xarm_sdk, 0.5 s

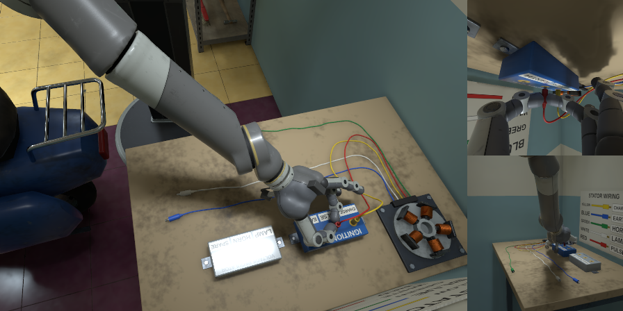R 672 467 56, 40 73 -56, -88 47 -2, 4, tips 0 -15 159, 30 95 176, 0 12 162, -30 94 176. Camera 824 208 674, -47 6 -88, 5 100 4
arm.set_servo_cartesian([671.7, 466.7, 56.5, -178.2, 56.2, -116.8])
arm.set_gripper_position(20)
arm.move_thumb(0.0, -14.9, 158.8)
arm.move_index(30.3, 94.9, 176.2)
arm.move_middle(0.0, 12.0, 161.5)
arm.move_ring(-30.3, 94.5, 176.5)

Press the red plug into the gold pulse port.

arm.set_servo_cartesian([671.8, 467.0, 55.0, -178.1, 56.1, -116.8])
arm.set_gripper_position(101)
arm.move_thumb(0.0, -21.3, 158.1)
arm.move_index(30.3, 110.4, 167.7)
arm.move_middle(0.0, 19.7, 160.4)
arm.move_ring(-30.3, 110.5, 168.0)
